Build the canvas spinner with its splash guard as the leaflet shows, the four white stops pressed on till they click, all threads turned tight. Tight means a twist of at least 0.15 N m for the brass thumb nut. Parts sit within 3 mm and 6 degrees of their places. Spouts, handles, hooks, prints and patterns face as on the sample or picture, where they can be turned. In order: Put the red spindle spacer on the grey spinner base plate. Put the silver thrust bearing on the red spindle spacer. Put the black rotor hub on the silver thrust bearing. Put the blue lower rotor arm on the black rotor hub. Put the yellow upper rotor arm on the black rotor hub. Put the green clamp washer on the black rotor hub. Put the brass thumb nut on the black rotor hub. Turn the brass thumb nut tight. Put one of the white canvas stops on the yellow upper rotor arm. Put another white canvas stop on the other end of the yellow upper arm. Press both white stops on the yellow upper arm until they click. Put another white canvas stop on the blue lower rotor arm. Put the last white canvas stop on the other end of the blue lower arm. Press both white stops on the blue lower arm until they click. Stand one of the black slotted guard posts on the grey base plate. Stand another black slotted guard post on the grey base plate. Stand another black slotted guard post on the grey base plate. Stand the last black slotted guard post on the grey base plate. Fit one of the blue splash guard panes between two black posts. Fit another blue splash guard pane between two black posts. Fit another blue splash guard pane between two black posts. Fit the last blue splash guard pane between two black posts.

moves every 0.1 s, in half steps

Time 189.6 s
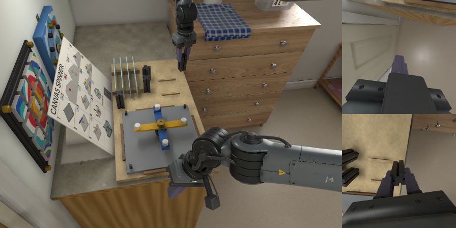C548 R518659480500600500589500546030e513529528 L505654318463593493591537518000e600569284

R483452458500502500500
R480462443500504500500
R471474425500506500500
R467484411502508499500
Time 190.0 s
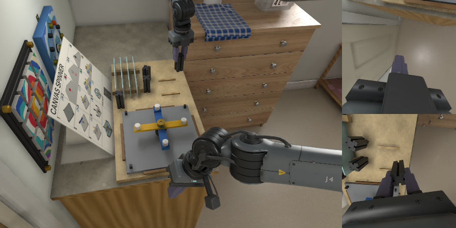C548 R513652466500600500590500543030e510529526 L505654318463593493591537518000e600569284

R464490403502508499500e427550441
R462492402500506500500e424548431
R462494402500506500500e430548425
R462494402500508500500e435546418
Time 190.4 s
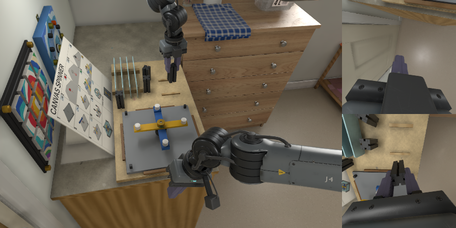C548 R505650444500600500592500538030e494540512 L505654318463593493591537518000e600569284

R462492402500508500500e439542411
R462492402500506500500e443536408
R464492401500506500500e450530405
R464492401500506500500e458526405
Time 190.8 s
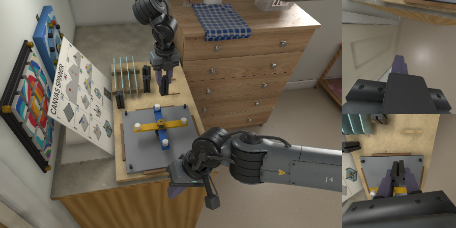C548 R498648425500600500594500534030e482548492 L505654318463593493591537518000e600569284

R461492400500506500500e463520406
R462492402500506500500e469516407
R464492403500506500500e475510405
R462492402500508500500
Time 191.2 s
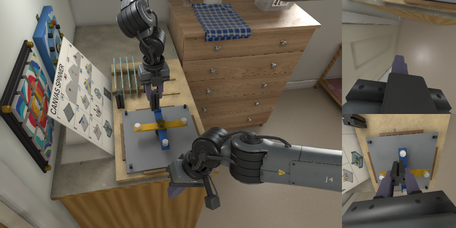C548 R489646400500600500596500529030e475551470 L505654318463593493591537518000e600569284

R462492402500508500500
R462492402500506500500
R462492402498506501500
R462492402498506501500
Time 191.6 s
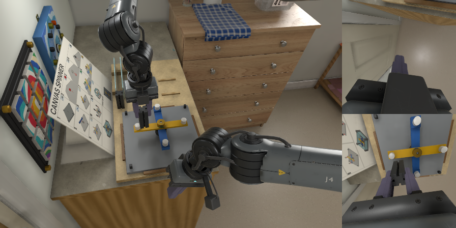C548 R480645378500600500597500524030e473552450 L505654318463593493591537518000e600569284

R464492403498506501500
R466494407500506500500
R471502420500506500500
R476512438500504503500
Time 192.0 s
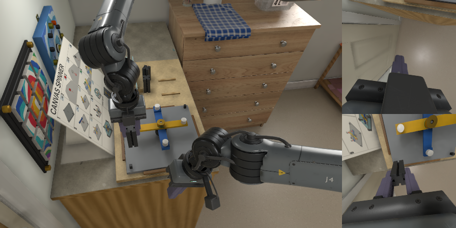C548 R473645359501600500598499520030e476550429 L505654317463593493591537518000e600569284

R483528458
R488540469500502500500
R493550483
R497552492
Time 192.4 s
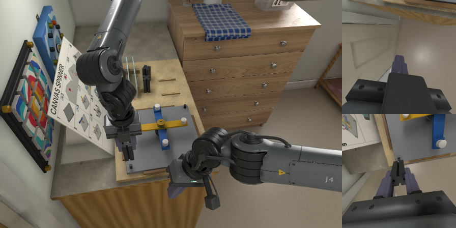C548 R471654353500600500598500519030e481552419 L505654317463593493591537518000e600569284

R499544498
R500530500
R498516501 L500500500
hold
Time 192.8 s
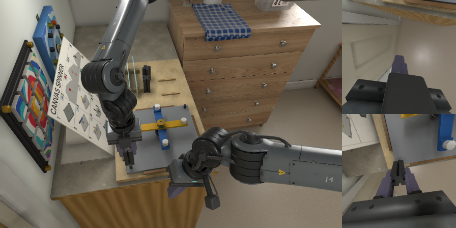C548 R471660353500600500598500519030e485554416 L505654318463593493591537518000e600569284

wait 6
R502500499
R502502499
R502504499
R502506499
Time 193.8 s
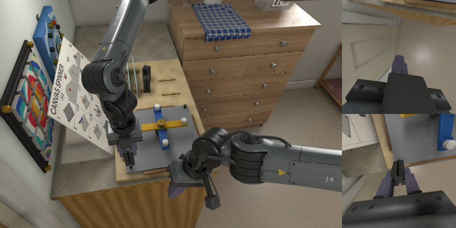C548 R471660353500600500598500519030e485555416 L505654318463593493591537518000e600569284

R502508499
R500510500501498502500
R498510501
R498508501
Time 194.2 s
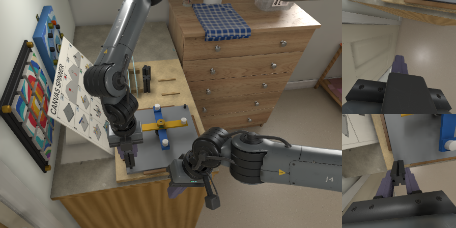C548 R471663353499600501598500519030e486555414 L505654318463593493591537518000e600569284

R500508500
R502510499
R502510499
R500510500
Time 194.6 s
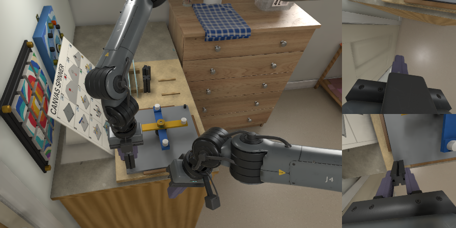C548 R472665353499600501598500519030e488556413 L505654318463593493591537518000e600569284

R498510501
R500510500
R500510500
R500508500
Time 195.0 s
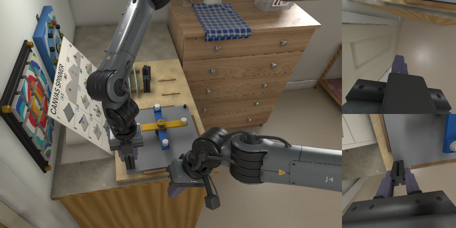C548 R471667353499600501598500519030e489557412 L505654318463593493591537518000e600569284

R500508500
R500508500
hold
hold
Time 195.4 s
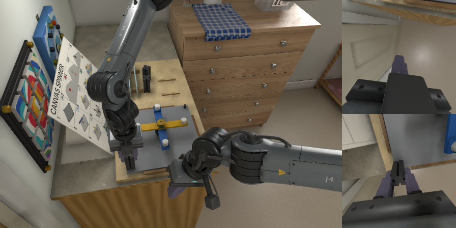C548 R471668353500600501598500519030e490557411 L505654318463593493591537518000e600569284

R500508500
R500514500
R500516500
R500518500
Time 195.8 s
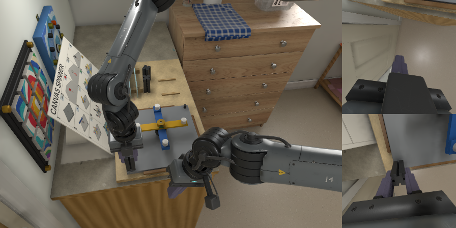C548 R471669353500600501598500519030e492557410 L505654318463593493591537518000e600569284

R500520500
R500520500
R500522500
R501526502
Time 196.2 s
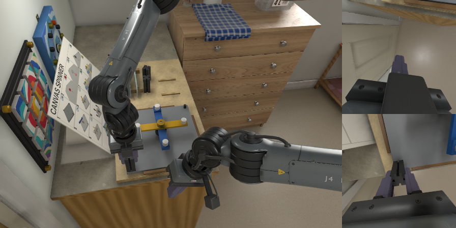C548 R471670353500600501598500520030e494557407 L505654318463593493591537518000e600569284

R501526502497502502500
hold
hold
hold
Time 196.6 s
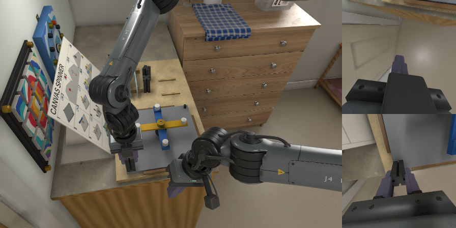C548 R471671353500600501598500519030e493558408 L505654318463593493591537518000e600569284

R501518502
R501512502
R500506500
R500500500500500500512
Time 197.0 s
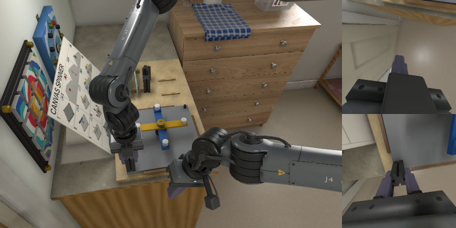C548 R471671353500600500598500519030e492558409 L505654318463593493591537518000e600569284

R500498500
hold
hold
hold
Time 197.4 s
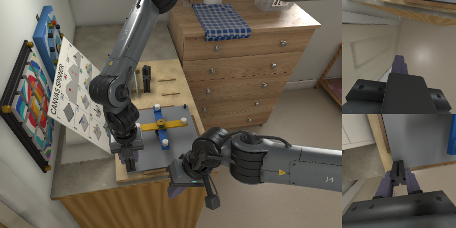C548 R471670353500600500598500519039e492558409 L505654318463593493591537518000e600569284

hold
hold
hold
R500488500
R500474500
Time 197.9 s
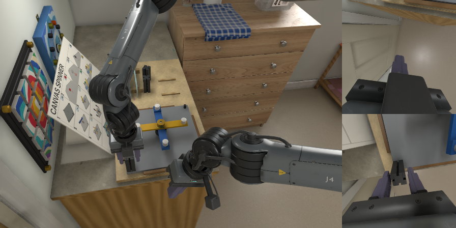C548 R472669353500600500598500519042e491558410 L505654318463593493591537518000e600569284

R498456501e464482528
R502442506e455476537
R500436514
R501440526
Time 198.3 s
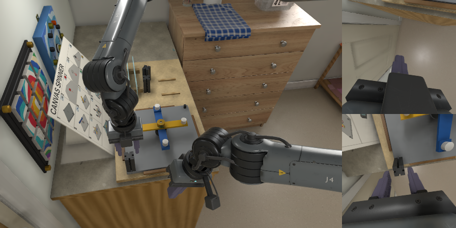C548 R472657354499600500598501519042e482553419 L505654318463593493591537518000e600569284

R502452540500502500500
R502464555500506500500
R504478575500512500500
R506492591499516498500
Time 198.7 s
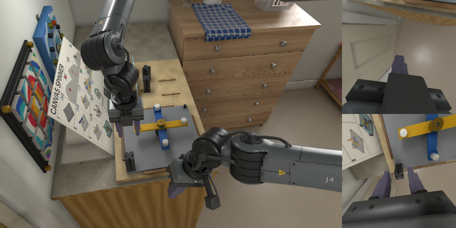C548 R472649366499600500599501515042e475552435 L505654317463593493591537518000e600569284

R505502601500516497500
R505504604502514499503e494500599
R507506603500512500500e500496600
R508508605500512500500e505494601
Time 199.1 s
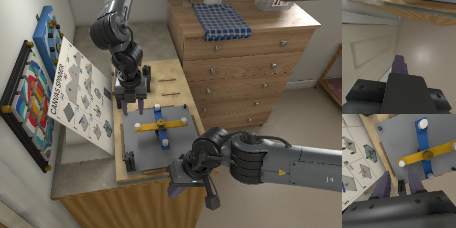C548 R473649389499600500600501503042e474552458 L505654318463593493591537518000e600569284

R505508604500514500500
R505506604500514500500
R505506604500512497500
R505506604500512497500
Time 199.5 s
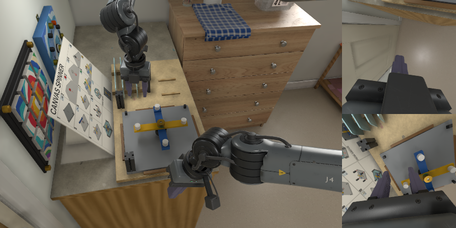C548 R474650410499600500600501494045e477550480 L505654318463593493591537518000e600569284

R505506601500512500500
R507506603500514500500e535472588
R505506604500514500500e539468583
R505504604500512500500e543466578
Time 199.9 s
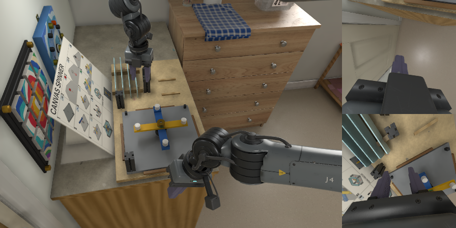C548 R475652436500600500599500483045e485545499 L505654318463593493591537518000e600569284

R507506603500512500500e546466573
R505506601500514500500e547466567
R505506601500514500500e547464560
R504506595500512500500
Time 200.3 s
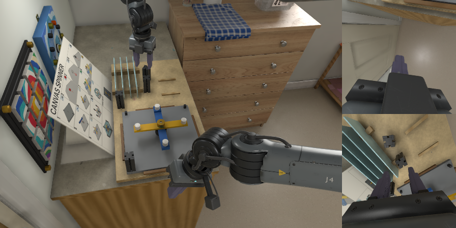C548 R476653458500600500596500473045e496537514 L505654318463593493591537518000e600569284

R504512578500510500500
R503522559500508500500
R502536538500506500500
R502544523
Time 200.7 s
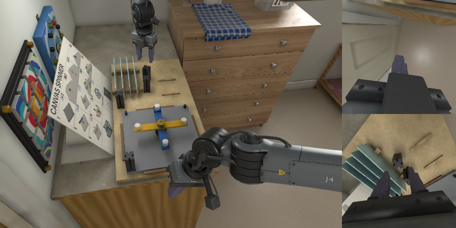C548 R477658472500600500594500467045e501534519 L505654318463593493591537518000e600569284

R501540509
R500530503
R500516500
hold
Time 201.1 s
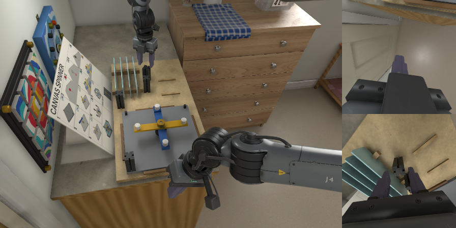C548 R477664473500600500594500467045e501538517 L505654318463593493591537518000e600569284

hold
hold
R497510500
R497522500
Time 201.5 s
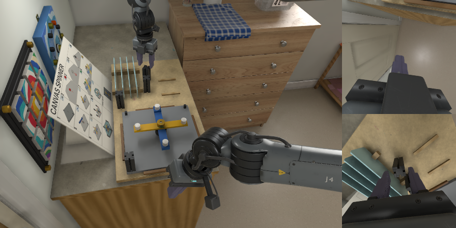C548 R477666474500600500594500467045e501538517 L505654318463593493591537518000e600569284

R499530498
R500534500
R501532502
R502524499
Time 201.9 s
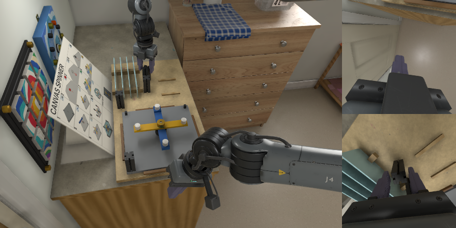C548 R477673474500600500594500467045e500543514 L505654318463593493591537518000e600569284

R500512500
R500504500
hold
R500500500500498500460
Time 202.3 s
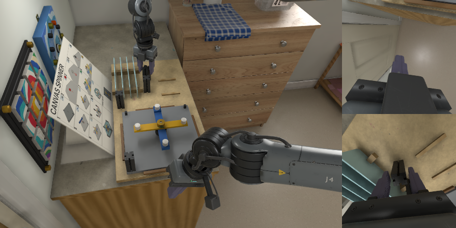C548 R477674474500600500594500467045e500544513 L505654318463593493591537518000e600569284

R500500500500498500460
R500500500500500500460
hold
hold
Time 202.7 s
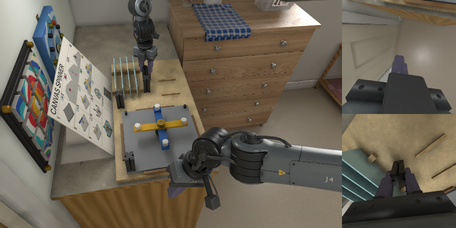C548 R477674474500600500595500467030e500544513 L505654318463593493591537518000e600569284

R500500500500500500469
hold
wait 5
R500488500
R500472500
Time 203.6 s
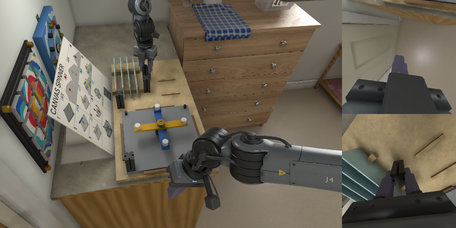C548 R477672473500600500595500468030e500543514 L505654318463593493591537518000e600569284

R500454500e501468519
R500440497
R503434490
R509436481
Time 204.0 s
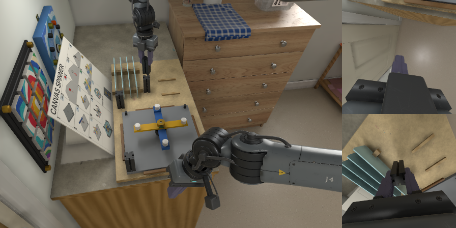C548 R477659472500600500595500467030e501536519 L505654318463593493591537518000e600569284

R515446470
R522454458
R529466440500492500500
R537478427500482500500
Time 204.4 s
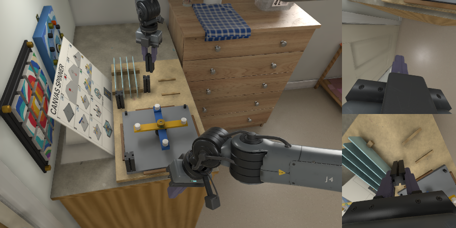C548 R482650463500600500595500470030e501534519 L505654318463593493591537518000e600569284

R542488414500482500500e467528464
R546494409500486500500e462536453
R546496406499486498500e461542444
R549496407499486498500
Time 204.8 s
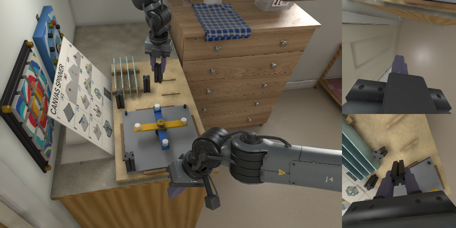C548 R493648441500600500599500483030e493541510 L505654318463593493591537518000e600569284

R547496408500486500500
R547496408500486500500
R546496406500488500500
R546496406502488499500e469548397
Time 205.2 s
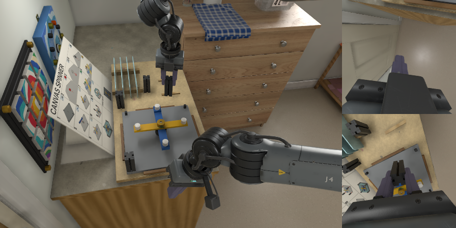C548 R504647421500600500600500493030e486553492 L505654318463593493591537518000e600569284

R546496406502486499500e470542389
R546494406500486500500e462522377
R547494408500486500500e456500365
R546494409500486500500e461484354
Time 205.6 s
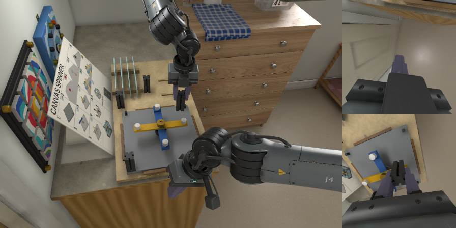C548 R514646400500600500600500504030e478558465 L505654318463593493591537518000e600569284

R547494408500488500500e472474349
R547496408500488500500e487470353
R546496406499486498500e510484373
R546496409499486498500e524492388
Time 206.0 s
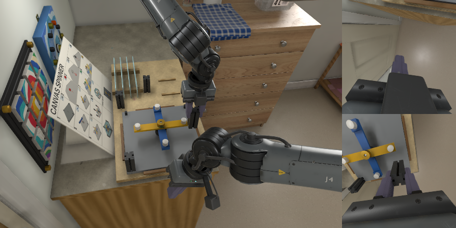C548 R525646379500600500599500514030e476553433 L505654318463593493591537518000e600569284

R542500421500486500500e530498408
R534506434500486500500e534504430
R525522453e532512455
R516536467
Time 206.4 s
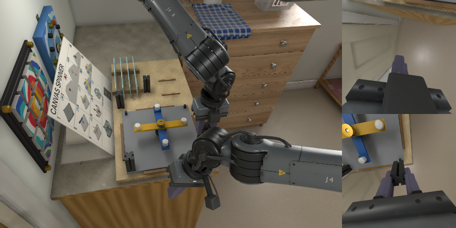C548 R531648367500600500598500521030e483554417 L505654317463593493591537518000e600569284

R509546481
R504550492e523530505
R502542499e520530515
R498530501e515524514
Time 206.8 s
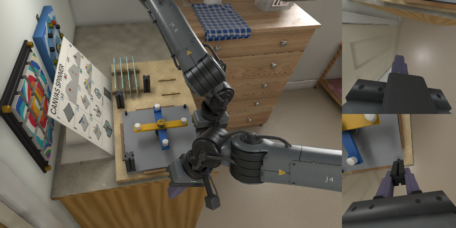C548 R533659365500600500598500521030e489560417 L505654318463593493591537518000e600569284

R497516500
hold
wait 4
R501500502
R503502500
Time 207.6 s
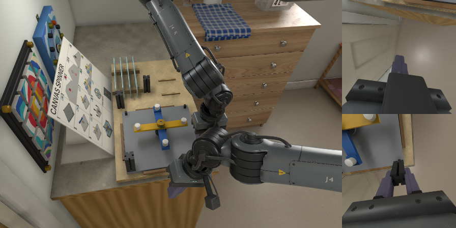C548 R533660365500600500598500521030e489561418 L505654318463593493591537518000e600569284

R503502500501502502500
R503502500
R501504502
R500508500
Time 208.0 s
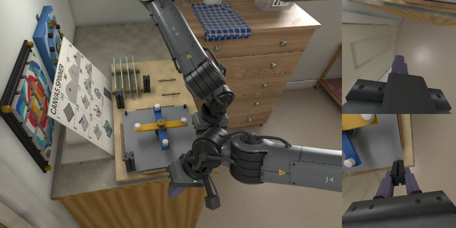C548 R533661365499600500598501520030e490562418 L505654318463593493591537518000e600569284

R500510500
R500510500e506510508
R500510500e509516513
R500510500e509514513
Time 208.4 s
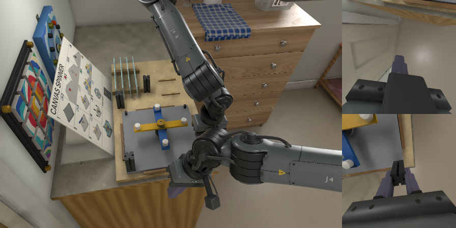C548 R533663365499600501598500520030e492564419 L505654318463593493591537518000e600569284

R500510500e506510508
R500510500
R500510500
R500508500
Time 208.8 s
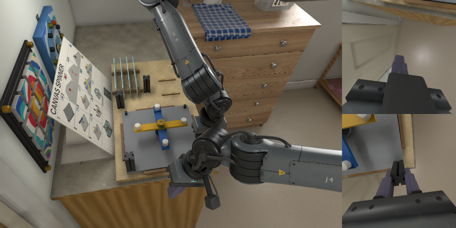C548 R533665365499600500598501520030e493566420 L505654318463593493591537518000e600569284

R500510500
R500510500
R501508502
R501508502
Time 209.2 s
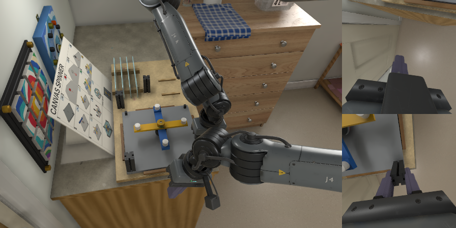C548 R533667365499600500598501520030e494566420 L505654318463593493591537518000e600569284

R501508502
hold
hold
R501510502
